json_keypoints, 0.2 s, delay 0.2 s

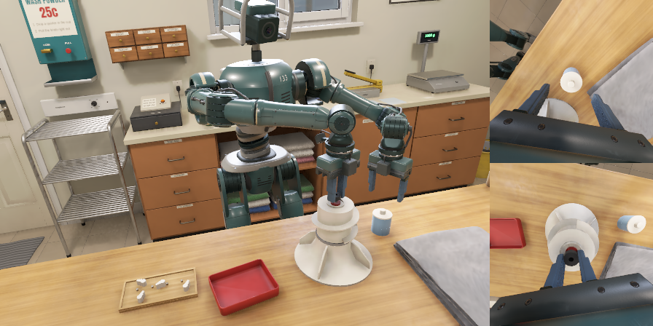R 534 19 1056, -1 -1 -100, -27 96 -1, 25. L 482 230 983, 0 0 -100, 93 37 0, 80. Base. Camera 1155 -410 1508, -87 26 -43, 32 95 -7
{"right": {"points": [535.0, 19.6, 1176.0, 540.3, -3.0, 1056.2, 528.4, 40.3, 1055.9]}, "left": {"points": [482.7, 229.9, 1102.5, 528.9, 248.7, 982.4, 436.0, 211.2, 982.6]}, "base": [0.0, 0.0, 0.000]}

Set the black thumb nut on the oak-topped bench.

{"right": {"points": [517.5, -19.4, 1203.2, 519.5, -30.5, 1083.2, 514.1, -10.7, 1083.1]}, "left": {"points": [485.7, 217.5, 1121.4, 548.0, 234.0, 1001.1, 422.1, 201.5, 1001.7]}, "base": [-0.1, 0.0, 0.000]}
